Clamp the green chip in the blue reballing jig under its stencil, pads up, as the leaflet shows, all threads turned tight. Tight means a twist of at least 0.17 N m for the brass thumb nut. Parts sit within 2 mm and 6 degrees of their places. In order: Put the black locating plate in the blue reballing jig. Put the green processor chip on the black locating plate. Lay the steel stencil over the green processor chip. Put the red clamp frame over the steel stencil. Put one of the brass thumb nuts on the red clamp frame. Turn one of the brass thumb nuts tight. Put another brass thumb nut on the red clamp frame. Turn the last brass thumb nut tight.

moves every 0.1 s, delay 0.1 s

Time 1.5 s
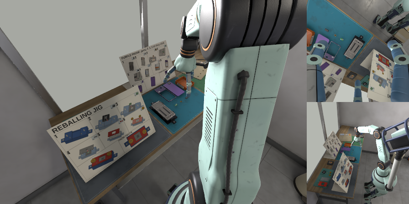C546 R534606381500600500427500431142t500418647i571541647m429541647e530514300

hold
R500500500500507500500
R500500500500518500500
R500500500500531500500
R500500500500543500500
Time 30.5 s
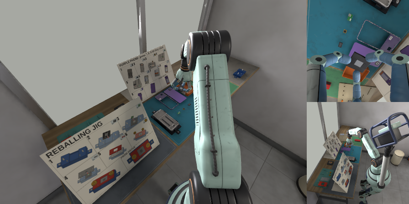C546 R545646418500600501439499579039t500475631i526512632m474511632e537545340

Rm515497493 B502484500
B502481500
Ri485496493 B502479500
B502476500
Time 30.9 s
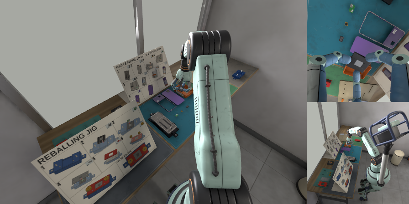C546 R545646417500600501439499579039t500475631i526512632m474511632e537545340

B502474501
B503472501
B503470500
B503468500
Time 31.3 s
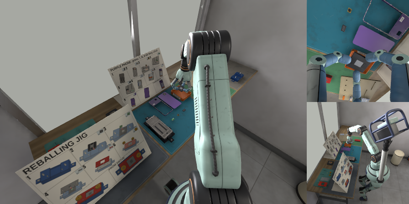C546 R545646418500600501439499579039t500475631i526512632m474511632e537545340

Rm514498493 B504466500
B504465500
B504464500
B504463501
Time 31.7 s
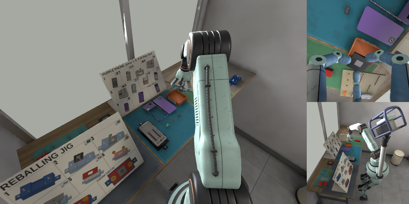C546 R545646417500600501439499579039t500475631i526512632m474511632e538545341

Rt500503499 B504462501
B503461500
B503460500
B504460500
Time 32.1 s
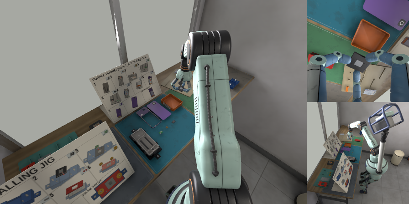C546 R545646417500600501439499579039t500475631i526512632m474511632e537545340

B504460500
B504461500
B504461500
Ri485497492m514499493 B504461501
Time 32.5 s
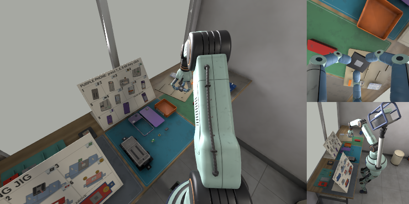C546 R545646417500600501439499579039t500475631i526512632m474511632e537545340

B504461501
B504463500
B504465500
Rm515498493 B504465500
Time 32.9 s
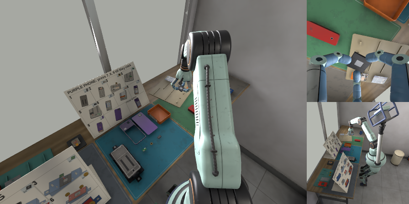C546 R545646417499600501439499579039t500475631i526512632m474512632e536545340

B503467500
B503468500
B503470500
Rm515499493 B503473500
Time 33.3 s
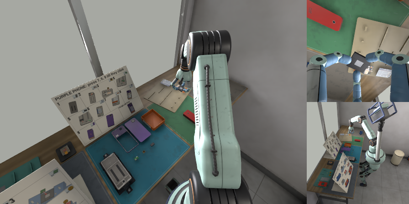C546 R545646417500600501439499579039t500475631i526512632m474512632e538545341

B503475501
B502477501
B502479500
B502481500
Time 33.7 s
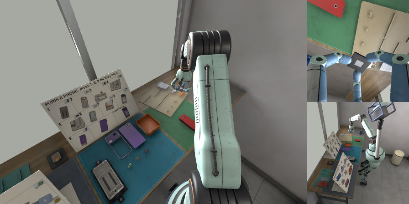C546 R545646417500600501439499579039t500475631i527512632m474512632e537545340

B502484500
B501487500
Rt500502499i484497492 B501489500
B501492500
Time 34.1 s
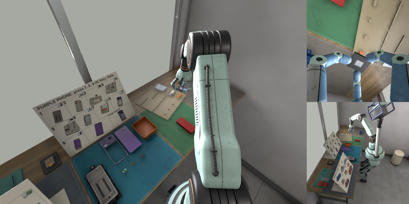C546 R545646417500600501439499579039t500475631i527512632m474512632e537545340

B500495500
hold
hold
hold
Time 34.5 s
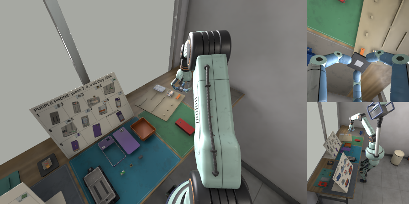C546 R545646417500600501439499579039t500475631i527512632m474512632e537545340

hold
hold
hold
R506501499
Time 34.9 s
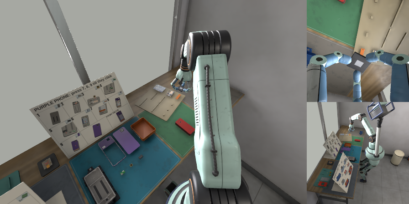C546 R545646417500600501439499579039t500475631i527512632m474512632e537545340

R513502499
R524505499500499500500
R535507498
R543508497499499499500t500501499
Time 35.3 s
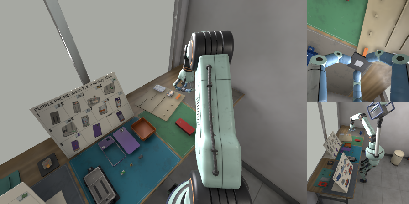C546 R550647417500600501438499579039t500475631i527512632m474512632e540545340

R548509496
R549511497500498499500
R549513497i483497491
R548514496500498499500m516498492
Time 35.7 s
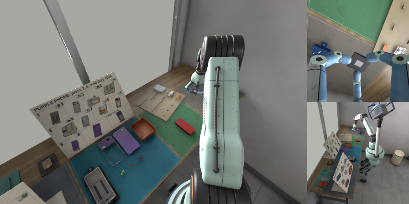C546 R570651416500600500437500577039t500475631i526512632m474512632e549549342

R547515496500498499500
R546517497499498499500
R546518497499498499500t500502499
R542516497500498499500
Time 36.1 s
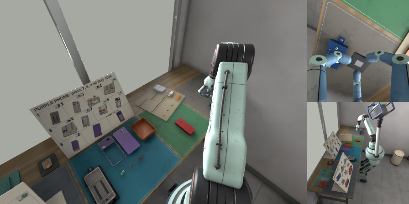C546 R591658414501600499435501576039t500475631i526512632m474512632e560556344

R537514497500498499500
R526510498
R516506498500499500500
R508502499
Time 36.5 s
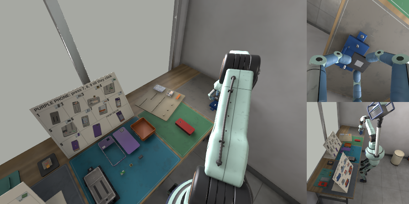C546 R607664413501600499432502574039t500475631i526512632m474512632e569564345

R502501500
R500500500501500499500
R499500500
Rt500501500
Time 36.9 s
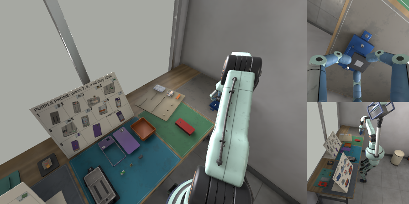C546 R609664413502600499432502573039t500475631i526512632m474512632e571565345

hold
hold
R504501500499500500500i483498491
R507503500498501501500
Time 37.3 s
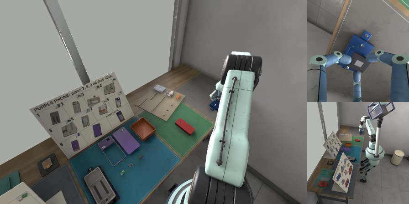C546 R609664413502600500432502573039t500475631i526512632m474512632e570564345

R509504501498501501500m516499492
R508503501i483498492
R505502500499501500500
hold
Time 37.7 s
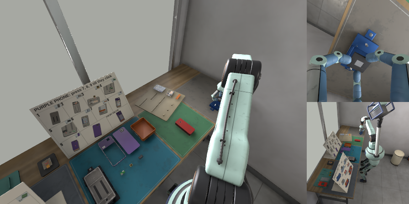C546 R612666413501600497433503574039t500475631i526512632m474512632e573569346

R500500500500500500500
hold
R500501500
R500505500
R500510500
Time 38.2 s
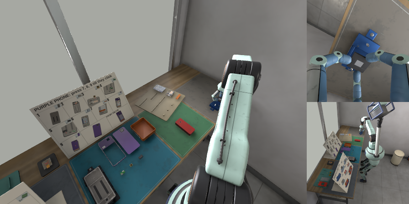C546 R612666413501600497433503574039t500475631i526512632m474512632e573569346

R500514501501500499500
R500514500
R500511500
R500506500
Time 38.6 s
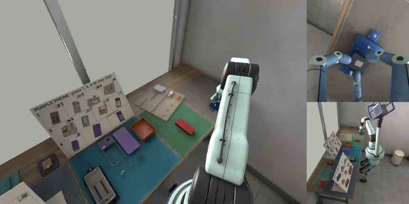C546 R613672413502600497433503574039t500475631i526512632m474512632e574572347

hold
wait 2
Rt500500499i491498497m508499497
Rt500501500i499500500m501500500
Rt500498500i502501500m498501500
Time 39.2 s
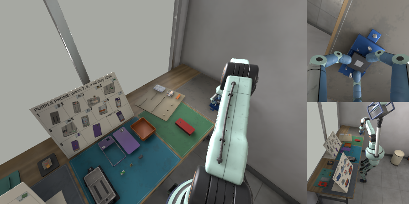C546 R613673413502600497433503574039t500475631i526512632m474512632e574573347

Rt500495500i504502502m496502501
hold
Rt500495501i501502500m498502500
Rm500502500
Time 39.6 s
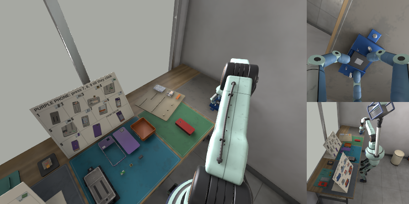C546 R613673413502600497433503574045t500471631i529514634m472513633e574573347

Ri499502499
Rt500499501
Rt500499501m500501500
hold
R500498500
R500494500
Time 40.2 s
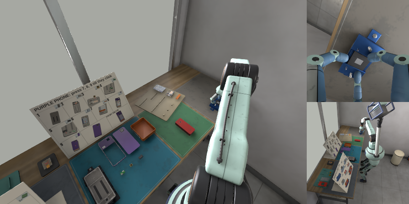C546 R613673413502600497433503574048t500468633i528516633m472516633e574573347

R500490500
R500485500
R500480500
R500479500
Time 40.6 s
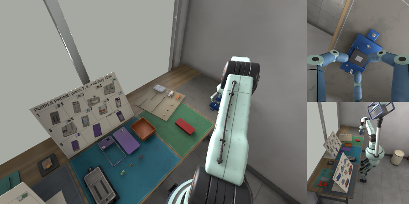C546 R612667413502600497433503574048t500468633i528516633m472516633e573569346

R500481500
R500486500
hold
hold
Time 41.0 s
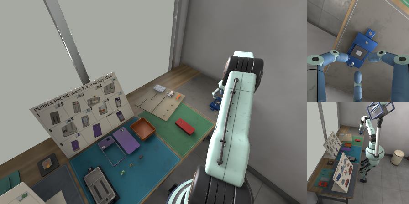C546 R612661413502600497433503574048t500468633i528516633m472516633e572566345

hold
R493498498500502500500t500511500i489494500m511494500
R484495494500504500500
R470491490500506499500
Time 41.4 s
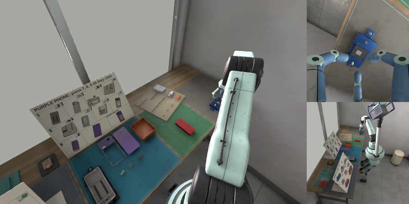C546 R611660413502600497434503575045t500470633i527515633m473515633e571565344

R458488486500509500500t500504499
R448486482500511500500t500503498i496498497m504498497
R442485480500511500500t500501500i499500500m501500500
R441487479499511500500t500501499i496498498m505498498
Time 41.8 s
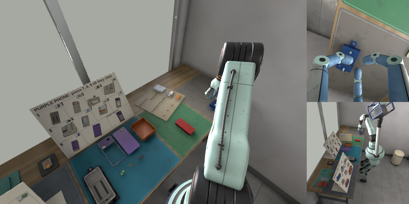C546 R594655407502600498444503583024t500480632i517510633m483510633e561550340

R440489479499511501500t500498501i501501501m499501501
R440493480499510501500t500500501
R439496479499509501500t500500501
R438497478500508501500
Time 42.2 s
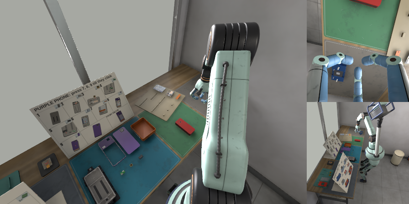C546 R568651398502600497458503591023t500480633i516509632m484510632e546537333

R438497479500508500500
R438497479499508500500
R439497479499507501500
R439498479500506501500
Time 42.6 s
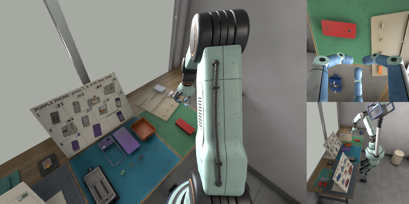C546 R541650388502600497470503595024t500480633i517510632m483510632e533530326

R440498479500506501500
R439497479499505501500
R438497479499505501500
R437498479500505501500
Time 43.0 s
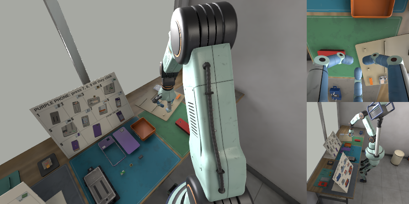C546 R511648377502600497479503598024t500480633i517510632m483510632e519526317

R437498479500505501500
R438497479499505501500
R439497479499505501500
R438498479500506501500
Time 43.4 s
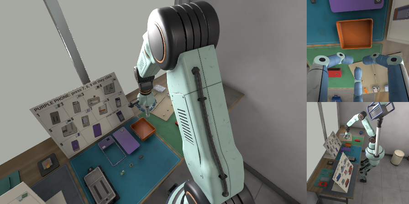C546 R488647369502600497486503599024t500480633i517510632m483510632e511525314

R439498479500506501500
R444498481500505501500
R451499484499505502500
R463499488499504501500
